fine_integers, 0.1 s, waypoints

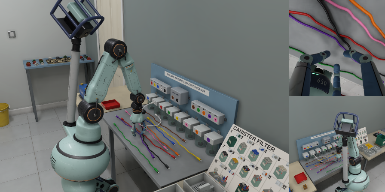R 267 14 43, -1 0 -100, 1 -100 0, 40, tips 0 -28 146, 24 14 147, -24 14 146. Base. Camera -397 -1257 871, 46 81 -37, 87 -49 0
26711,1379,4336,-31370,-175,163,4018,0,-2795,14635,2450,1405,14680,-2449,1375,14632,0,0,0

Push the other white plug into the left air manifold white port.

26683,982,4336,-31283,2150,293,4014,0,-2930,14602,2510,1470,14687,-2476,1391,14678,-16,31,2
